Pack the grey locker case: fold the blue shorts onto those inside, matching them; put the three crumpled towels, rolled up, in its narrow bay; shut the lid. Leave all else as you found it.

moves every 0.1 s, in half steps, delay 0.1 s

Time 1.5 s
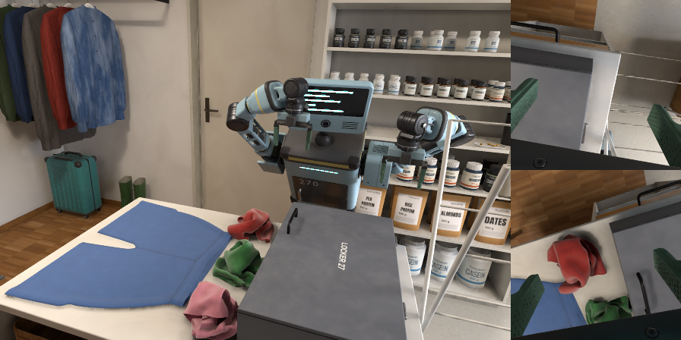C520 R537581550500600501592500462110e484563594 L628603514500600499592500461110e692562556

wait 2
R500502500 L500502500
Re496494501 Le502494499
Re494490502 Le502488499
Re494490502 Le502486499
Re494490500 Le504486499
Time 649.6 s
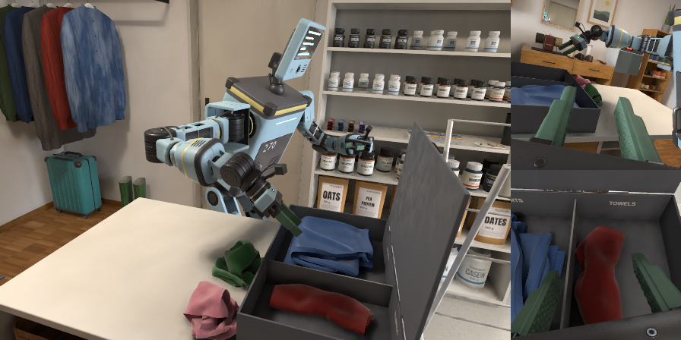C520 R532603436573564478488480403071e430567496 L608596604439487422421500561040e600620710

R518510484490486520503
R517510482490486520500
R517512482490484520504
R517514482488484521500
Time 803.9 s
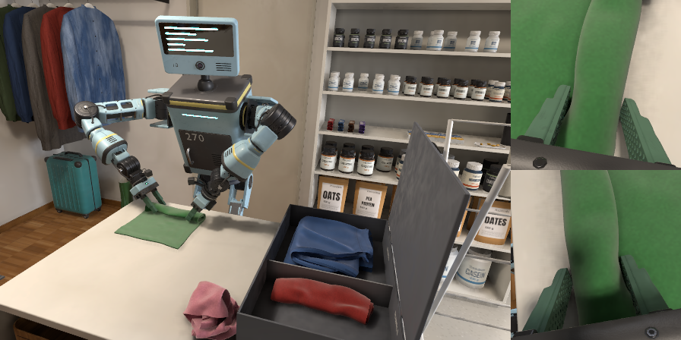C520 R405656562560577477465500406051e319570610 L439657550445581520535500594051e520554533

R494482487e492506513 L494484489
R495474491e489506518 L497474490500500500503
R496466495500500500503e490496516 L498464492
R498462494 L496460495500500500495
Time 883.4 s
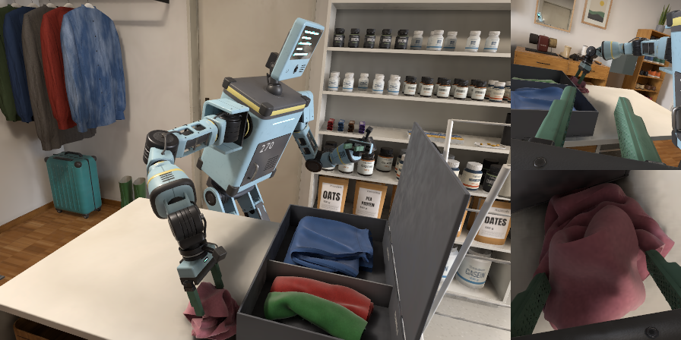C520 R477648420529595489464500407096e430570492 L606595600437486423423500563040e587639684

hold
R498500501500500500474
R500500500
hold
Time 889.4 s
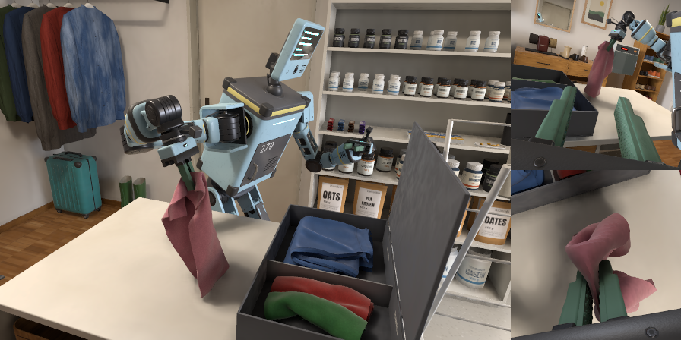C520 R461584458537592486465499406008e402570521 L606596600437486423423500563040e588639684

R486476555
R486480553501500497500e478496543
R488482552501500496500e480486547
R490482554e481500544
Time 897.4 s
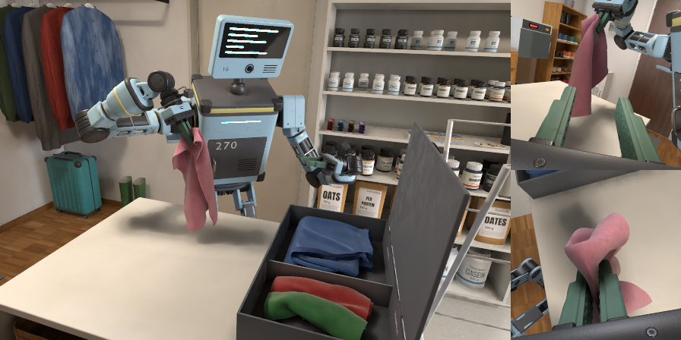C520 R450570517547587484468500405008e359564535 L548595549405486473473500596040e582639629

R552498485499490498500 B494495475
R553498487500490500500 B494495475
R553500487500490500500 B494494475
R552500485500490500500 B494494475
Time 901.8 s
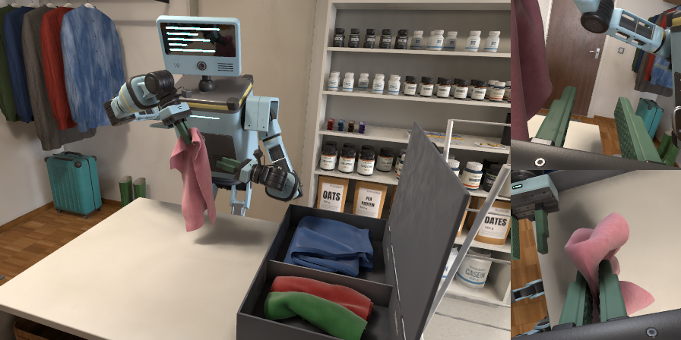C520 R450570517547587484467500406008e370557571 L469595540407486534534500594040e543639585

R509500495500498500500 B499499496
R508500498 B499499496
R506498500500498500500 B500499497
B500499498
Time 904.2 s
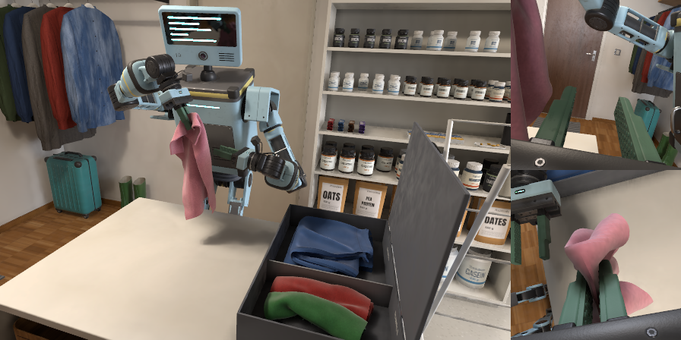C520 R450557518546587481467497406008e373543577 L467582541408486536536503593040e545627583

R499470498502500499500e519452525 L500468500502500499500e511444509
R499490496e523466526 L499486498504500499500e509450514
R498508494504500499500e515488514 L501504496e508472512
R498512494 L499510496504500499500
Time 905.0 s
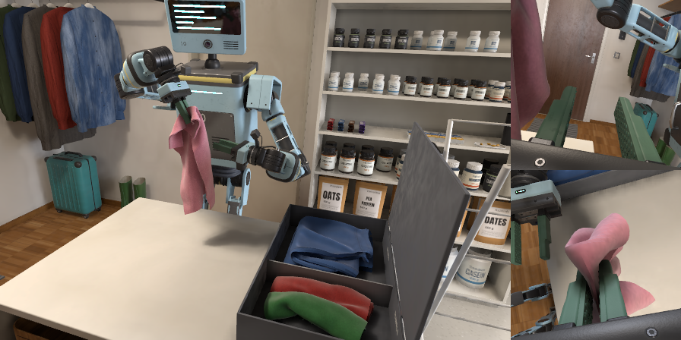C520 R450553517547587483467500406008e378533582 L467578540408486536536499593040e548614585

R471482520502500508500 L507514496500498506510
R464476525502498508500 L504518494503498510500
R464476526504498507500 L502520493503498510506
R464476526505498509500 L501522491503498510500
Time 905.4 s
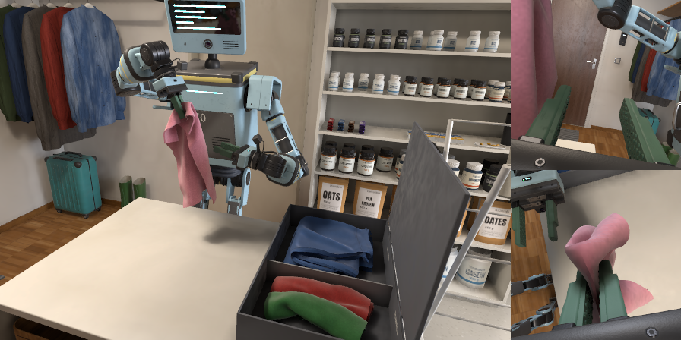C520 R444550521543589485468499405008e374531584 L468581539408481534535500594055e547616587

R463474527504498511500 L501524489503498510507
R458474526504500511500 L500526487503498510500
R456474527506500511500 L497528484503498510506
R456474527506498511500 L495530485504498511500
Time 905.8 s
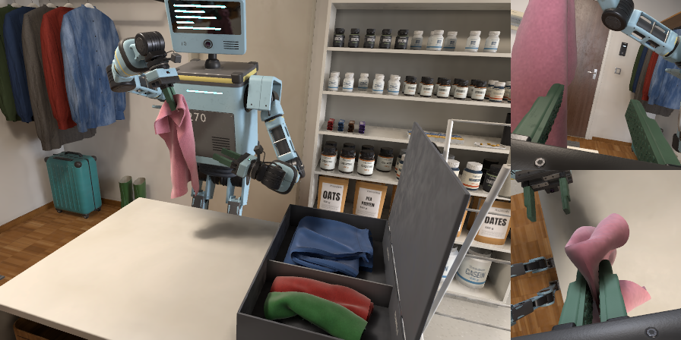C520 R435544527536593488468500405008e369527586 L468587537409473532533500594068e543618589

R456476527504498511500 L494532483502498512509
R456476525504498513500 L492534482502498514500
R455476523505500515500 L489532480504500513508
R459480522507500515500e490468516 L484532478504498513500
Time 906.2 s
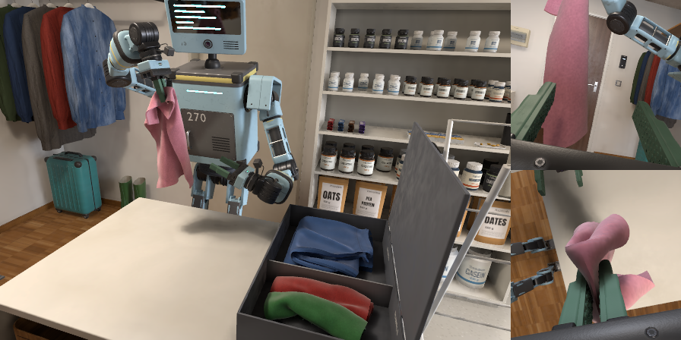C520 R425539532527596491469500405008e365522589 L466594533412463530532501595084e537621590

R461480521507500515500e490462520 L479532475504498513508
R464482518504500513500e490462522 L477532476504498513500
R466482518504498513500e494462521 L475530475504498513506
R468482517504498513500e497462522 L473530475504500511500
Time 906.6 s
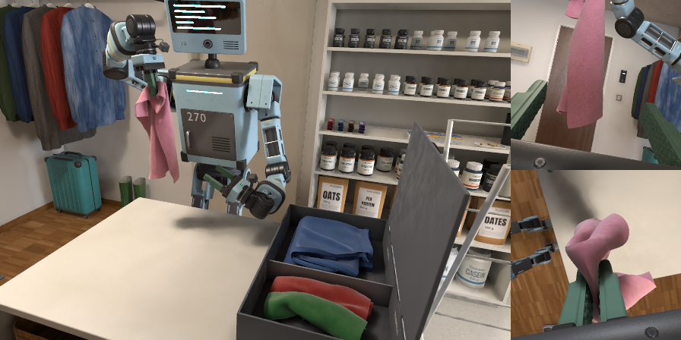C520 R417535536517598494469500405008e362515593 L462601528416453528531501595099e528622587

R471488514506500511500e497470518 L475530476503500510500
R482490508e498480513 L484514484502498506500
L494506496
R501498502501500502500 L500500500500500500500
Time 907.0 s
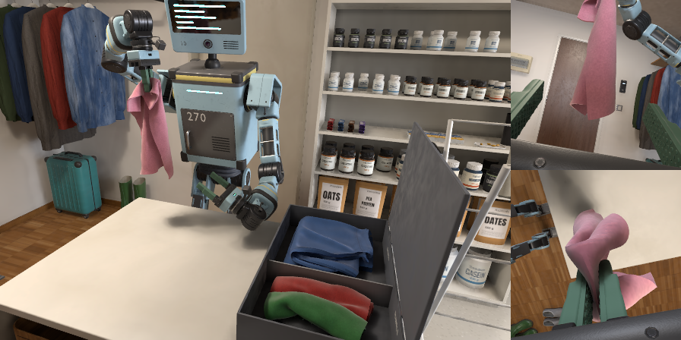C520 R412533539511599497469500405008e362509597 L457606524419447526531501595100e520621582

hold
hold
hold
hold
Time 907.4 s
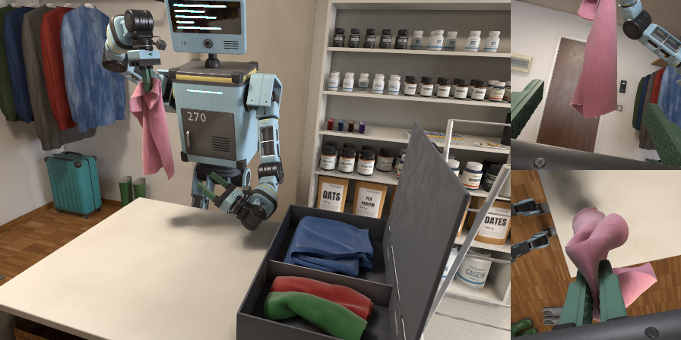C520 R412533539510599497469500405008e362508597 L457606524419447527531501595100e520621582

hold
hold
hold
hold
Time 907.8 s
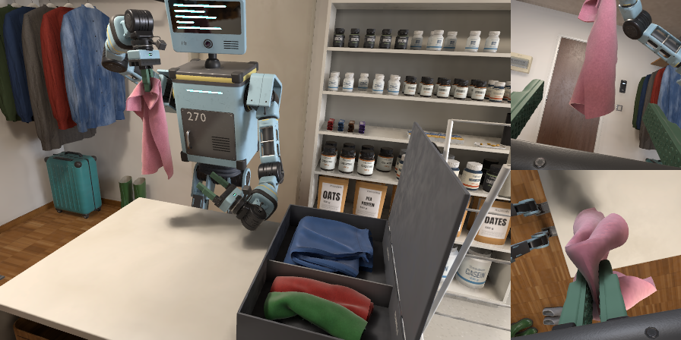C520 R412532539510599497469500405008e362508597 L458606524419447527531501595100e520621582

hold
hold
hold
hold
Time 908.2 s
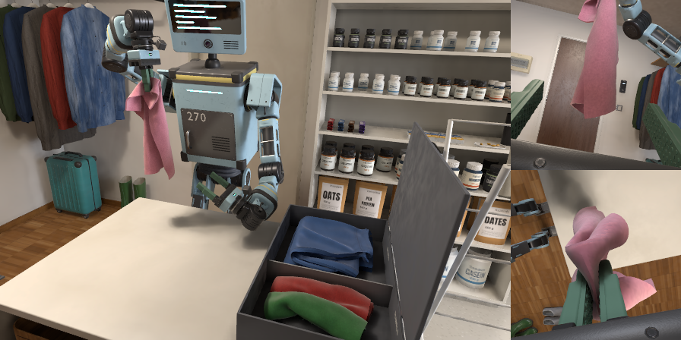C520 R412532539510599497469500405008e362508597 L458606524419447527531501595100e520621582

hold
hold
hold
hold
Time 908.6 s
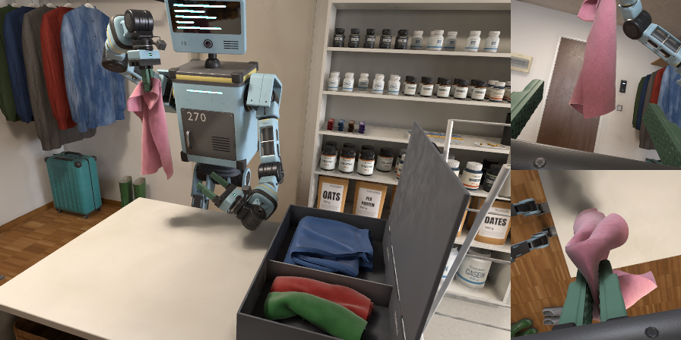C520 R412532539510599497469500405008e362508597 L458606524419447527531501595100e520621582

hold
hold
hold
hold
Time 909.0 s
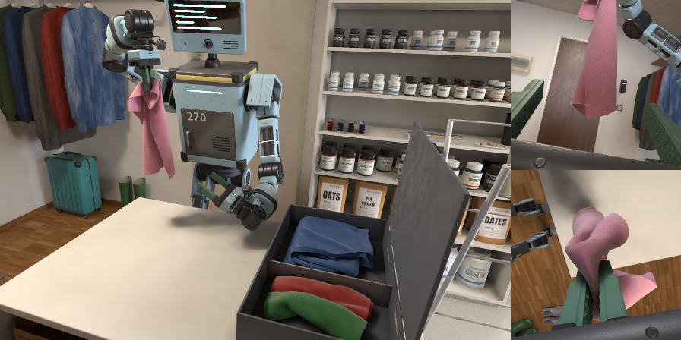C520 R412532539510599497469500405008e362508597 L458606524419447527531501595100e520621582

hold
hold
hold
hold
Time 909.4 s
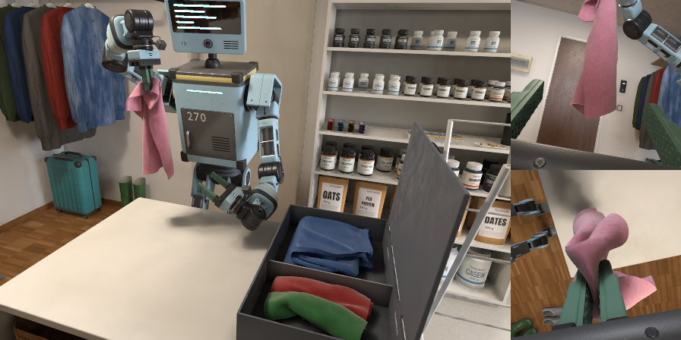C520 R412532539510599497469500405008e362508597 L458606524419447527531501595100e520621582

hold
hold
hold
hold
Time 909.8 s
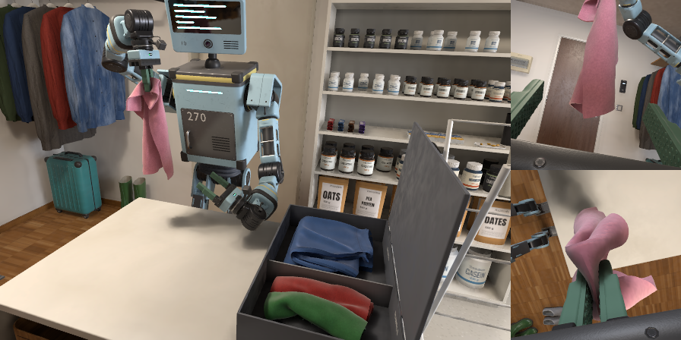C520 R412532539510599497469500405008e362508597 L458606524419447527531501595100e520621582

hold
R500498500 L497498499
R500490500 L491496497501502504500
R500480500e508486506 L482494495505506509500
R500474500e512476511 L475492494506508511500
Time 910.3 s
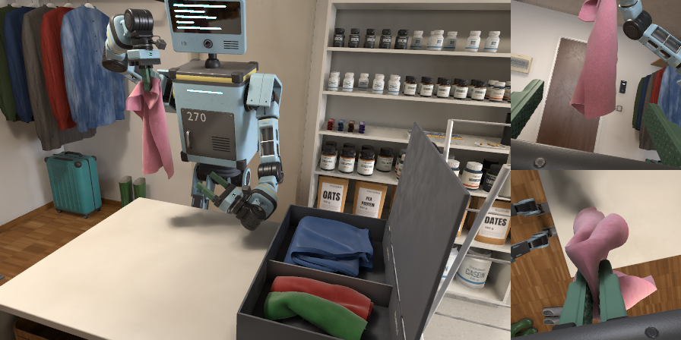C520 R412532539510599497469500405008e362508597 L457606524420446527531501595100e519620582

R500472500e514478510 L475490494504508511500
R500468500e516480510 L472488492504510513500
R499470498e520478508 L470492491507510515500
R501472497e520478510 L472492490506510513500
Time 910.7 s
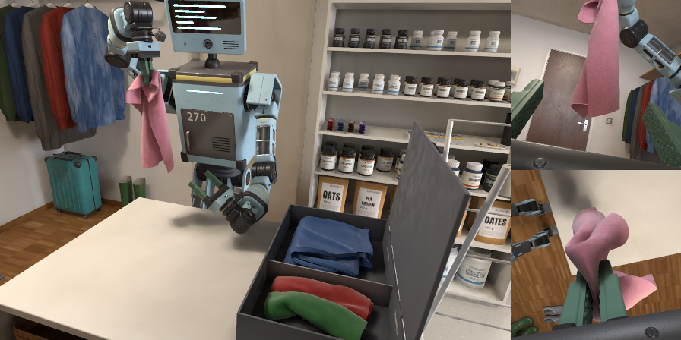C520 R412525539510599497469500405008e365503599 L451604522427438530538500593100e512618577

R502472499e518482509 L474492492506508511500
R500474500 L477492493506508511500e465478476
R500478500500498500500 L479494494504508511500
R501482502 L486490496
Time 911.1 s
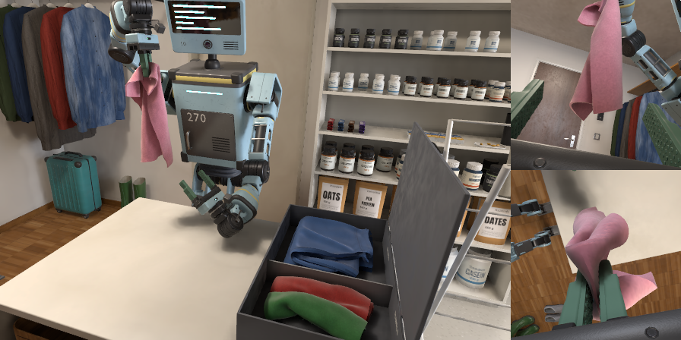C520 R412520538510599497469500405008e370499600 L445603521435430531544499590100e503614572

hold
hold
hold
hold
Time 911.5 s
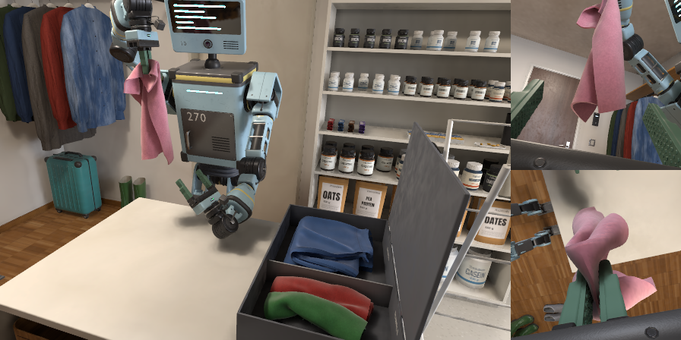C520 R412518538510599497470500405008e371498600 L443602520438428532546500589100e500611570

L500500500
hold
hold
hold
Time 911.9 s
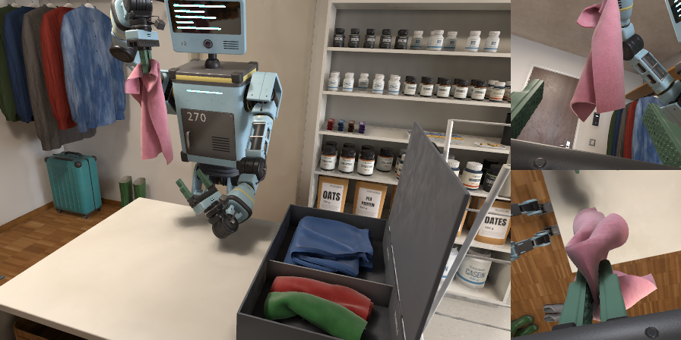C520 R412518539510599497470500405008e371498600 L444601520438428532545500589100e500611570

hold
hold
hold
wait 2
R499502498500492500500 L501502504509506495497
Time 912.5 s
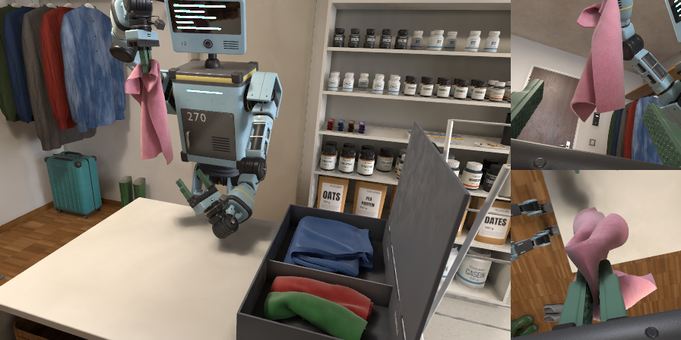C520 R412518539510599497470500405008e371498600 L444601520438428532545500589100e500611570

R501502497500484500500 L502504508518512490495
R501504497500480500500 L503504510520514489500
R502502499500478500500 L503502510518514490497
R500504500500478500500 L503504510520516489500
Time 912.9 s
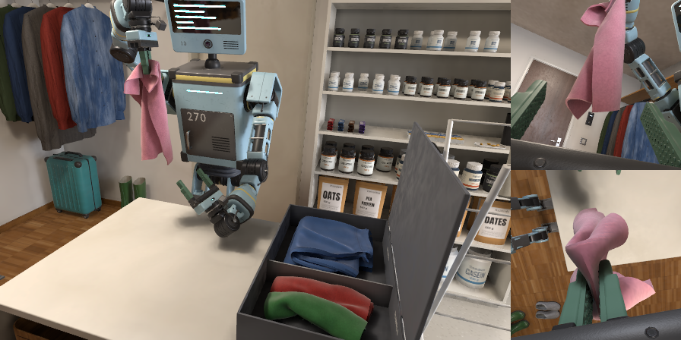C520 R412518538510599497479500402008e371499600 L444602522436429529551489585095e503615573

R499504498500478500500 L501504510520516489497
R499504498500476500500 L501504510520516489500
R501504497500476500500e508498498 L503504510522516489497
R501504497500478500500 L503506510521514487500
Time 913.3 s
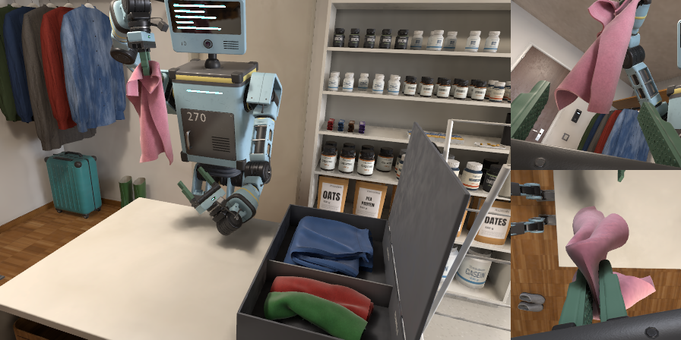C520 R412519538511599499496499400008e371500599 L444603524433430527559472575089e507618578

R502502499500476500500e508492504 L501504510519516487497
R500504500500476500500 L501504510522516489500
R499504498500476500500 L501506510522516489497
R499504498500474500500 L499506511523518486500
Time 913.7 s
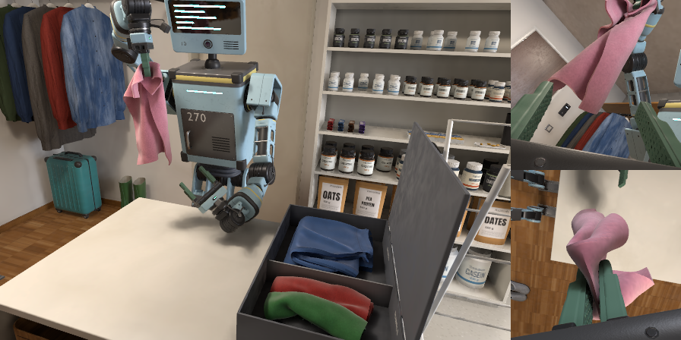C520 R412520537511599501513499401008e373499599 L445604526430433524564455562083e511621581

R501504497500474500500 L499504511523518486496
R501504497500474500500 L502504512523518486500
R499504498501472502500 L499504511523518486497
R499504498501472502500e513496500 L499506511525518486500
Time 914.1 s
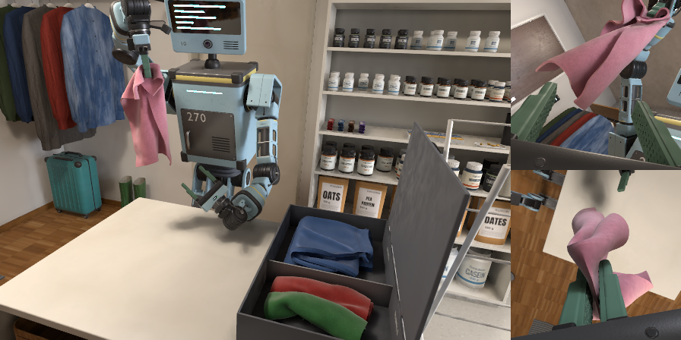C520 R412521537511599503531499405008e374500598 L445605528426437522566439544076e516622584

R501504497500472500500 L499504511525520486496
R500502500500472500500 L497504511525520486500
R499504498500470500500 L497504509527520485496
R501504497500470500500 L497504509527520485500
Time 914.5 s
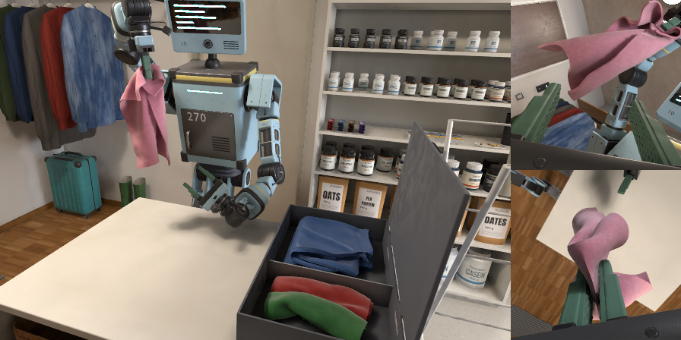C520 R412522537509599505550500414008e376500597 L444606531422441522563425522069e521622586

R501502497500470500500 L499502509527520485496
R499502498500470500500 L497504509527520485500
R499502498500472500500 L497502509527520485500
R499504498500476500500e509496501 L496502508527518487500
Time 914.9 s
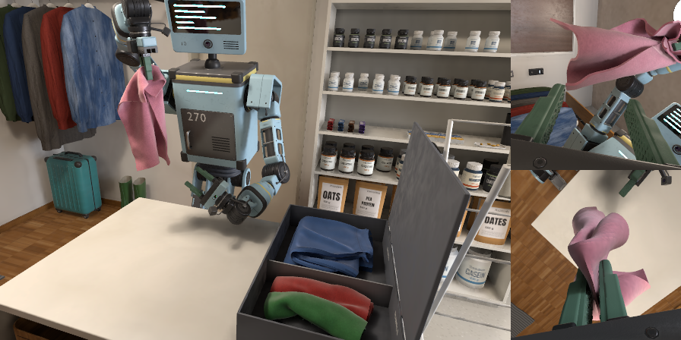C520 R412522536508599507568499427008e378501596 L444606533419446522555416496061e526622586

R499502498500478500500 L496502506530516490495
R501500497498482501500 L494502506533514491500
R501504497500484500500 L492502507533514491500
R499502498500484500500 L492500507534514493500
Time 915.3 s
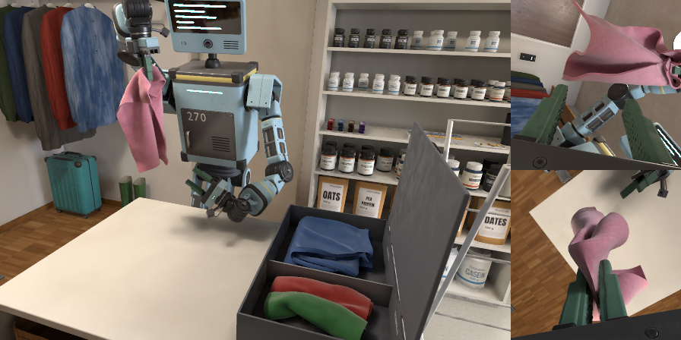C520 R412523535507599508579499439008e380501596 L443607534417448520545416470056e530621586

R499502498500484500500 L490500508534514493496
R500502500500484500500 L488500508533514491500
R501502497500484500500 L488500508533514491497
R501502497500486500500 L486502509532512494500
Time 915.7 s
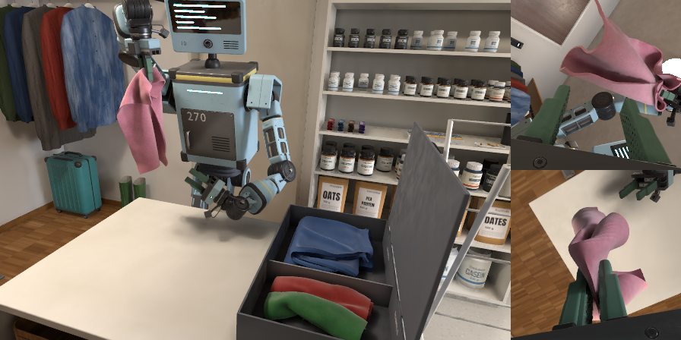C520 R412524535506599509585499448008e381502595 L440607536416449516535424445052e532621587

R501504497500486500500e507494502 L485502507532512494500
R499502498500484500500 L484500508531512492500
R500500500500486500500 L484500509529512493496
R500500500500486500500 L484500509529512493500
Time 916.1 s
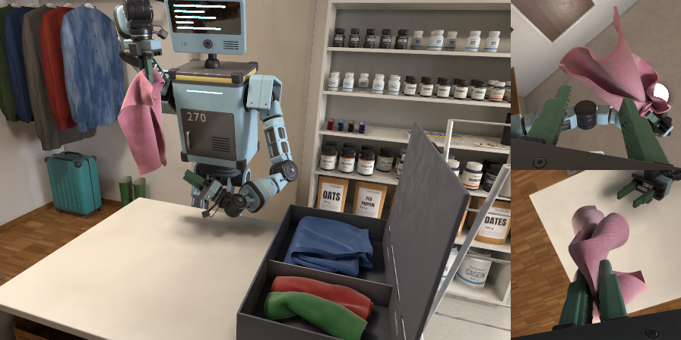C520 R412524534505599509590499457008e382501595 L437607538414450512525438425049e535621588

R499502498500486500500 L484502508529512493500
R499502498500486500500 L484502508527512493500
R499502498501486502500 L482500508528512495496
R501502497501486502500e510496505 L482500508527510493500
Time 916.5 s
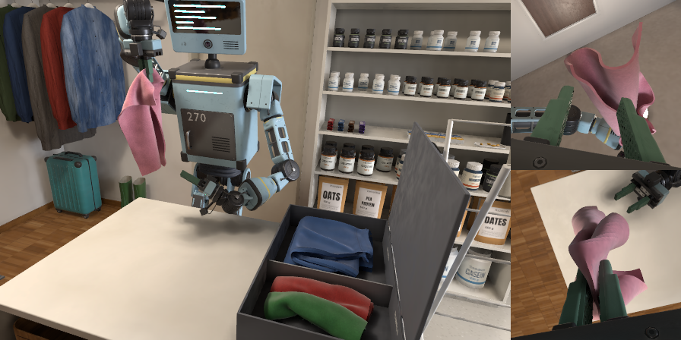C520 R412524534505599510594499466008e383502594 L434607540412453509515455412045e536620587

R501502497500488500500 L482502508527510493500e500500500
R499500498500488500500 L484502509525510494500
R500496500498488501500 L482498508523510494497
R499504498500488500500 L482504508525510494500
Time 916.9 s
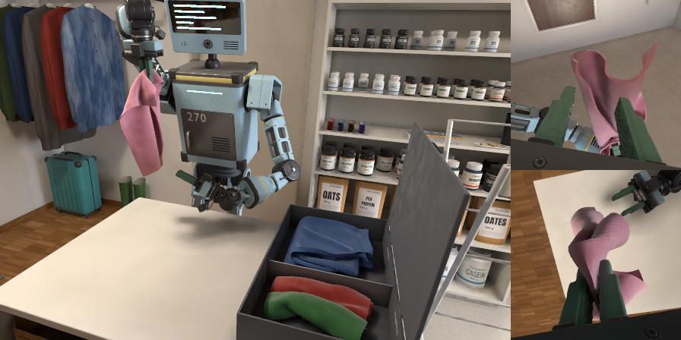C520 R412524534503599510597500475008e385501595 L430607541411455507506474404041e537620587

R499502498500488500500 L481500506525510494500
R502500499500488500500 L482500508523510494500
R502500499500488500500 L482502508523510494496
R499500498500488500500 L482502508523510494500
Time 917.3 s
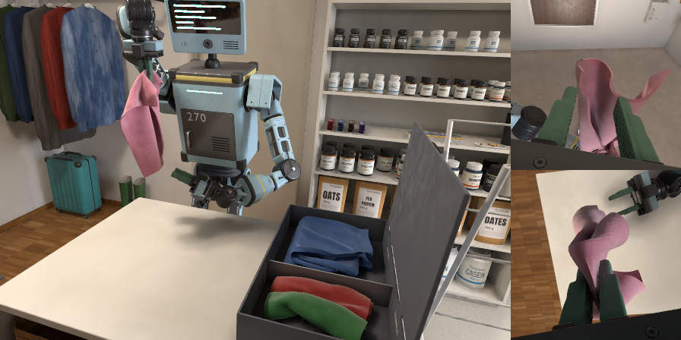C520 R412525533502599510599500483008e386502594 L425607543409458506497492400038e537619585

R499502498500488500500e507496502 L483500506522510495500
L490500503514506498500
hold
hold
